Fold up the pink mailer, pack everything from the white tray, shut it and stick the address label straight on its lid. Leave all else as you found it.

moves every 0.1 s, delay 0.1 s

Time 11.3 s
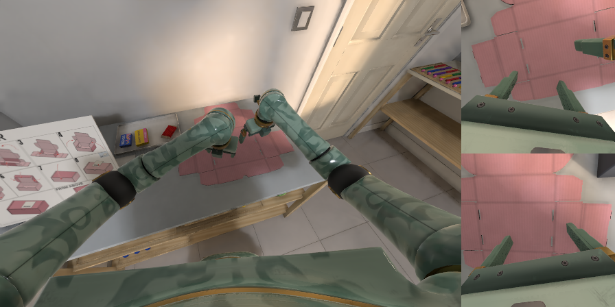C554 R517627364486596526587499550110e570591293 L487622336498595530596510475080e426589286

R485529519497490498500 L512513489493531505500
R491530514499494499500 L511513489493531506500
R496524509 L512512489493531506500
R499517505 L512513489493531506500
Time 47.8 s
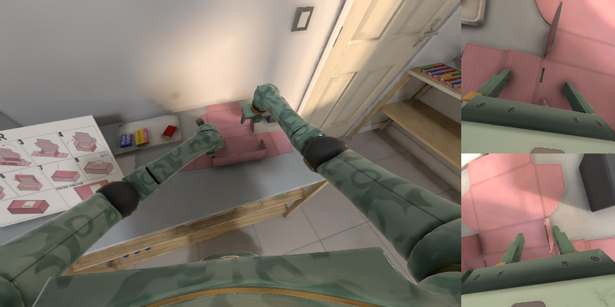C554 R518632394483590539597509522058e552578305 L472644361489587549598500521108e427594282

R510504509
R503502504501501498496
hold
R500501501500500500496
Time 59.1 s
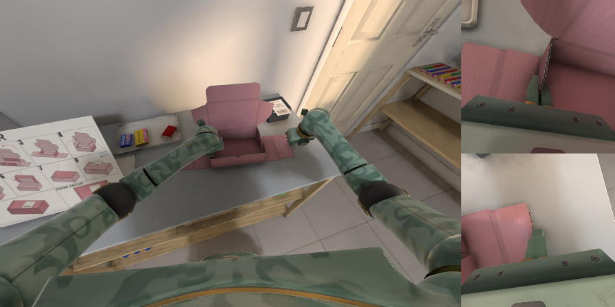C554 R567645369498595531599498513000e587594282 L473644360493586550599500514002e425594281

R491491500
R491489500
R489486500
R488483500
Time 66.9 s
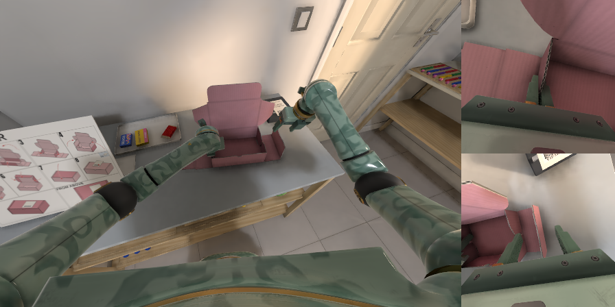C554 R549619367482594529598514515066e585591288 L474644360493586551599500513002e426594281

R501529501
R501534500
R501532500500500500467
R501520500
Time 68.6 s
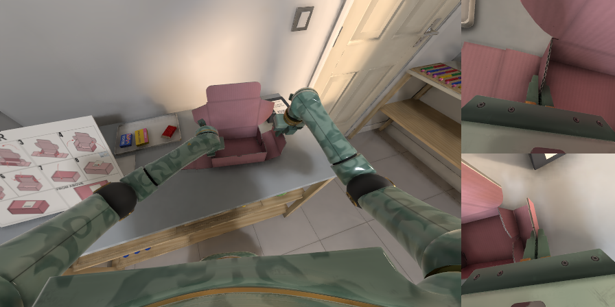C554 R545625366492595529599504514002e581593287 L474644360494586551599499514002e425594281

R472482497502501496500
R468487496502501496500
R470492497502501497531
R483494499
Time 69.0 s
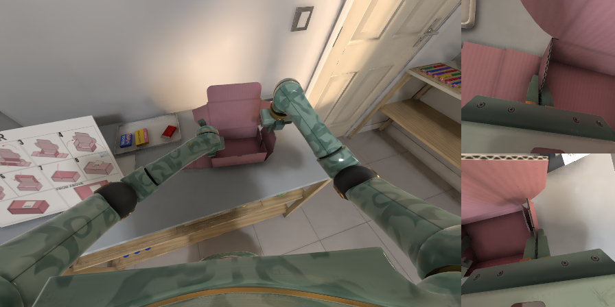C554 R533618364501595530599495513002e574591292 L474644360493586551599500514002e426594281

R498493501
R507485502500499503500
R510478502500499504492
R521479503500499505500
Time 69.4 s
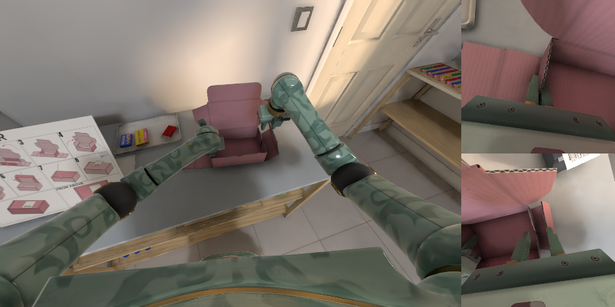C554 R533612365499595531599497513033e572590294 L474644360493586551599500513002e426594281

R534486505499499506489e521496496
R544494506499499507500e524498493
R546502507499499507495
R536516505499499507500
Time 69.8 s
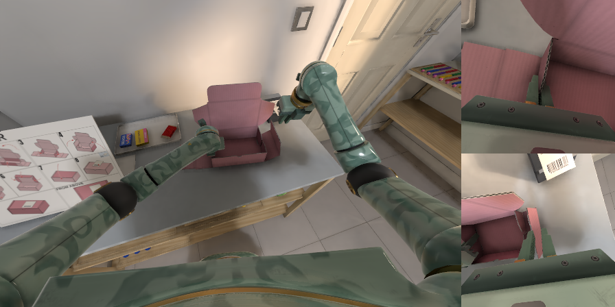C554 R549607367489595530599506515009e581588292 L474644360493586551599500513002e426594281

R522531503499499507503
R508540501499499507500
R497543500499499508534
R486536499498498513500
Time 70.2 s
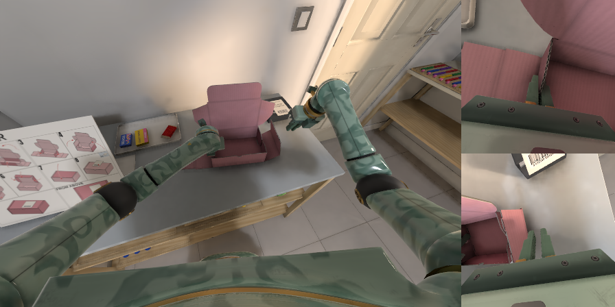C554 R557621368478594528597518516027e586591286 L474644360493586551599500513002e426594281

R481525499497498517500
R486513499498499512500
hold
hold
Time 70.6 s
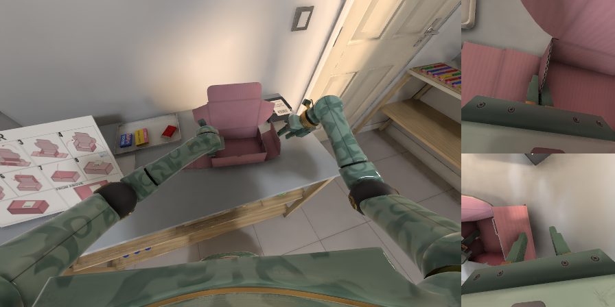C554 R551630367460589524591536518046e583595284 L474644360493586551599500513002e426594281

hold
R489504499498498509500
R479505498496497517500
R474501498496497517500
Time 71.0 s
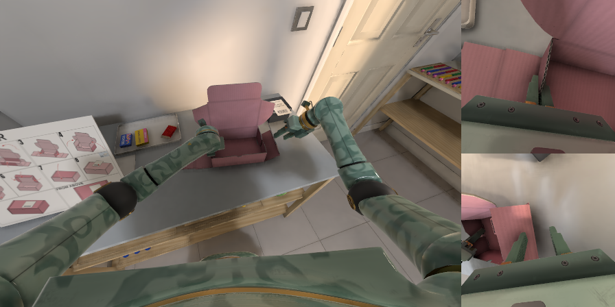C554 R548631367452585521587545518046e582595284 L474644360493586551599500513002e426594281

R472495497497498513503
R472493497499499507500e487505501
R472493497500499503503
R474496497500500499500
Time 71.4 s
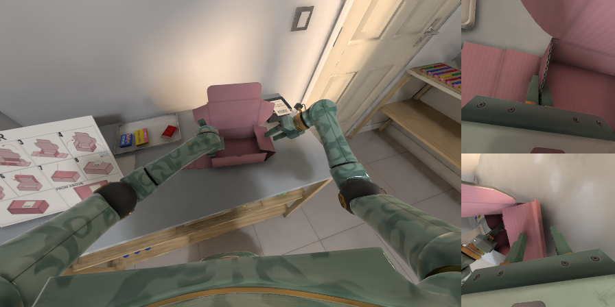C554 R536629366438577517578559519052e577597285 L474644360493586551599500513002e425594281

R477499497500501497500
R480502498501501497500
R482504498501500496500
R488506498502501488500
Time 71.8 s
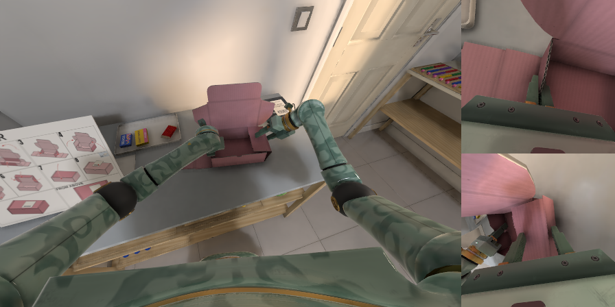C554 R527629364441579518581556519052e573598284 L474644360493586551599500513002e425594281

R494508499504503480497
R498508500506504477497
R499508501507505476500
R500510501509505477500
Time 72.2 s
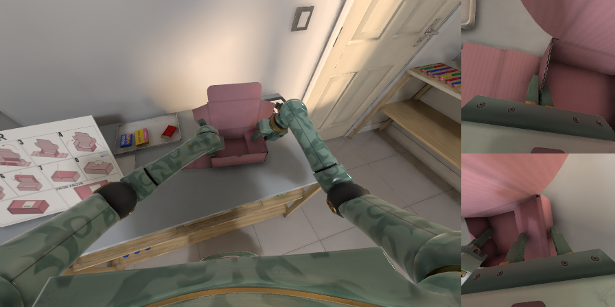C554 R525632364468591527594528518049e571599284 L474644360493586551599500513002e426594281

R502512502511505478495
R506514504513504481500
R509514506514503487486
R510510506510501498500
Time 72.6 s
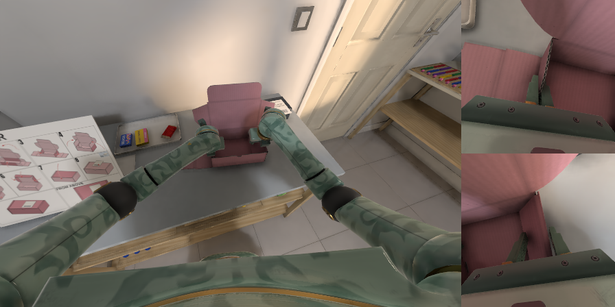C554 R526637365498589545599496513032e567601283 L474644360493586551599500513002e426594281

R509505504505498506470
R509503503502499505500
R508504503501501500500
R502504502
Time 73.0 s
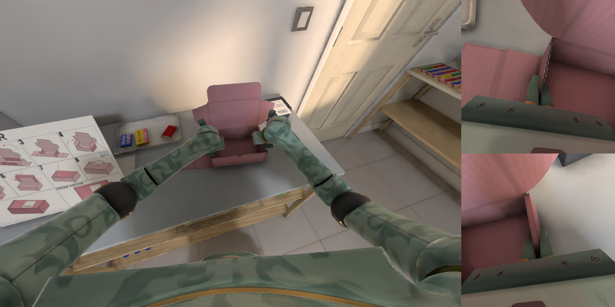C554 R528638366492586551599501514009e573602279 L474644360493586551599500514002e426594282

hold
hold
R502509502500500500507
R502514502
R502518502500501500507
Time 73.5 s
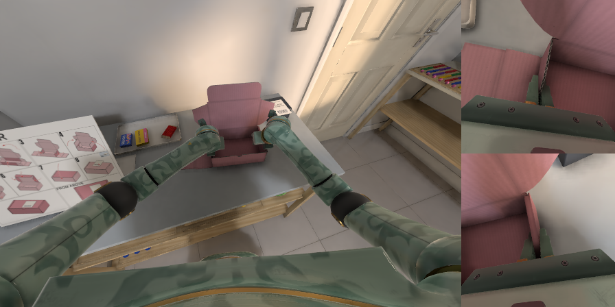C554 R528638367492585551599500514010e573602280 L474644361493586551599500514002e426594282

R502517501
R502515500499500500507
R502516500
R502516500
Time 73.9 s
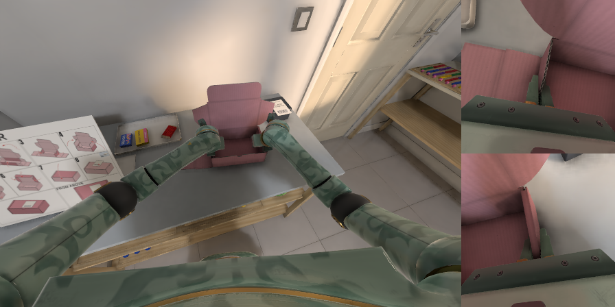C554 R528642367492586551599500514010e573603279 L474644360493586551599500514002e426594282

R502518501
hold
hold
R502514501501501500490 L500500497500500500531
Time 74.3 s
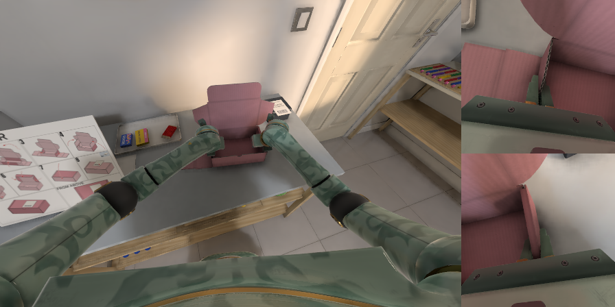C554 R528643367493586550599500514010e572603280 L474644361493586551599500514002e426594282

R502511501 L501492494501500500500
R502509501 L502475490e492500498
R501506501 L502462487500500500494e492498499
L497458486e491499499
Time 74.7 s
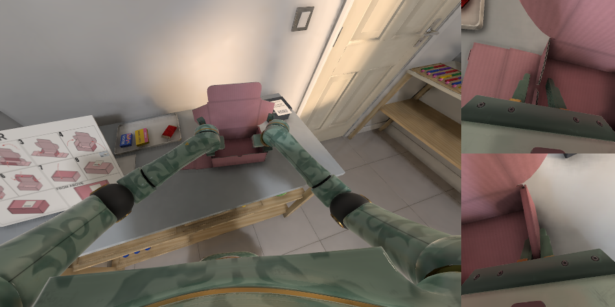C554 R529643366493586550599500515009e572603279 L474636356493585552599500513033e424595281

L488461487499500500483
L472471492496500500500
L458483497493499499493
L450493501490499499500
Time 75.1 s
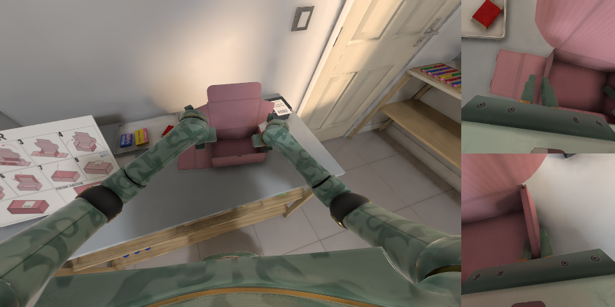C554 R528643366493586550599500514009e572603279 L465622351494587548599500513005e418594279

L449500502488500499495
L451507501488500499500
L453516500491500499500
L458526498495500499500
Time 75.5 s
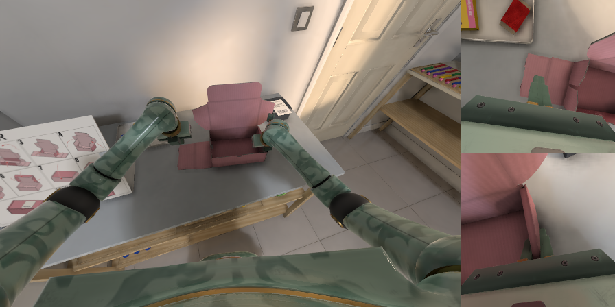C554 R528643366493586550599500514009e572603279 L444623351496594534599500514000e406591277

L465531496
L480521498
L494508500
hold
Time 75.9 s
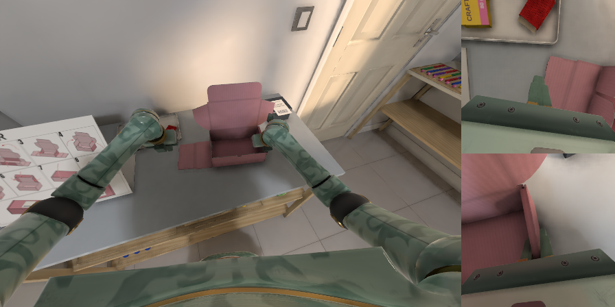C554 R529643366493586550599500514009e572603279 L432633350497595531599499514000e399592271

hold
L500500500
hold
L501507501
L502519501
L503525501
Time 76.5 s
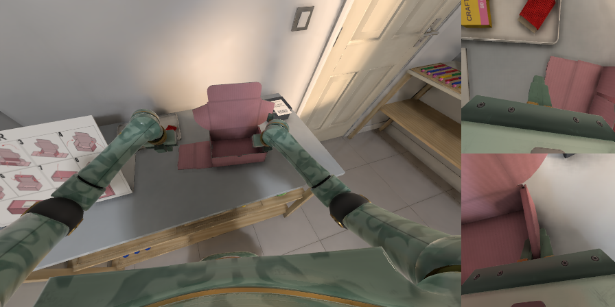C554 R528643366493586550599500514009e572603279 L432634350496595531599500514000e399592271

L502521501
L501513501
L501508501
L502506501
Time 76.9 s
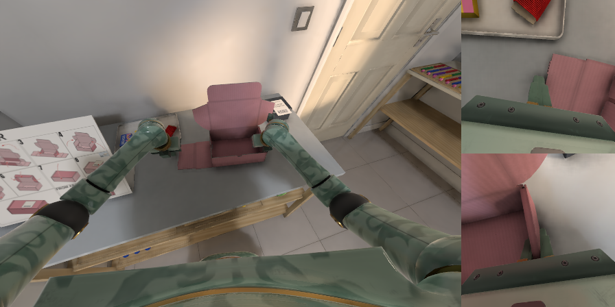C554 R528643366493587550599500514009e572603279 L432643351496595531599500514000e401594270

L502506501
L504505500
L507502501
L511502501
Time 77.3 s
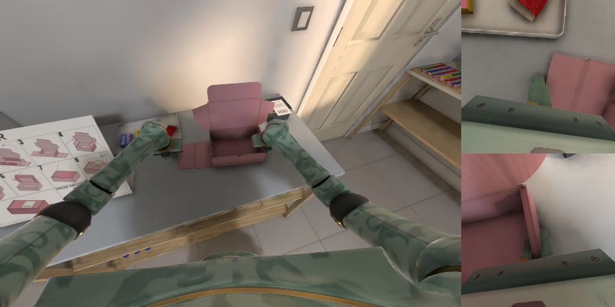C554 R529643366493587550599500514009e572603279 L433645351496595531599500514000e402595270

L512502502
L511502502
hold
L510500501
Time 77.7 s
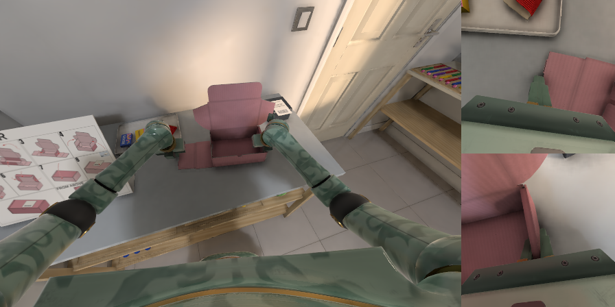C554 R529643367493587550599500514009e573603279 L436645351494595531599501514000e404595271

L509497501500501498500
L509493502
L509489502
L510486501
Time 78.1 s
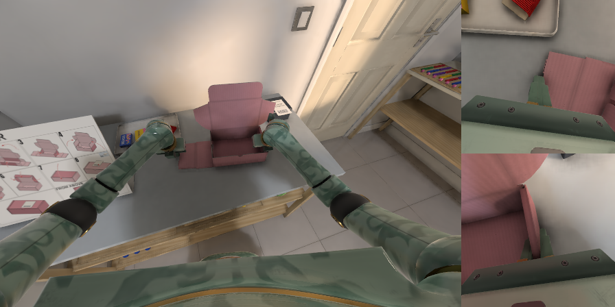C554 R529643366494587550599499514009e573603279 L436644351494595530599502514000e404595271

R498506500502500501500 L512484501
L513482501
L515481502
L510487501
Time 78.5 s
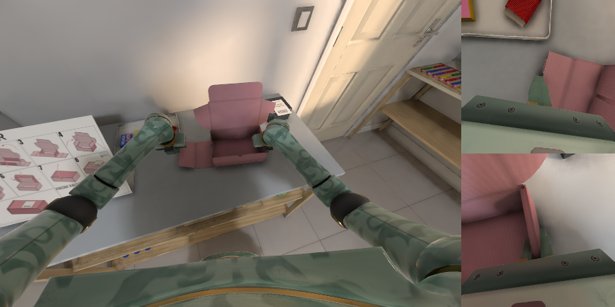C554 R529643366494587550599499514009e573603279 L438637352494595531599502514000e405594273

L498497500e493497499
L489505499
L486508498
R498506500 L489512499
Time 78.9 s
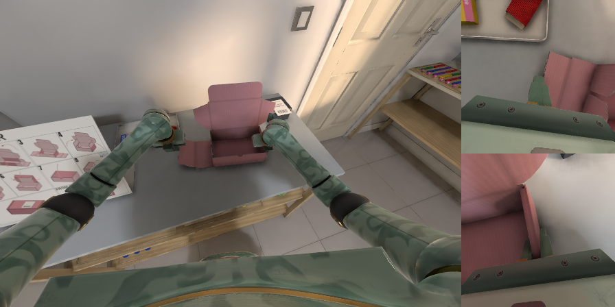C554 R529643366494587550599499514009e572603279 L437635351495595531599500513000e403593273

L493516500
L496518500
L498519500
L498514500
